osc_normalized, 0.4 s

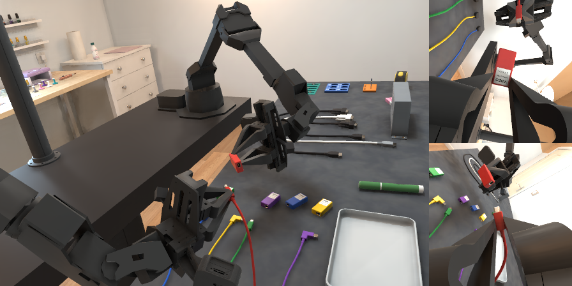R 471 -118 936, 20 97 -14, 30 8 95, 10. L 418 24 925, -39 -91 -9, -13 -4 99, 21. Camera 695 -472 1225, -50 76 -42, 86 49 -13

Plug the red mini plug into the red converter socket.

[-0.050, -0.028, 0.050, -0.013, -0.353, -0.248, 0.84, 0.087, -0.250, 0.014, -0.161, 0.327, -0.026, 0.51]
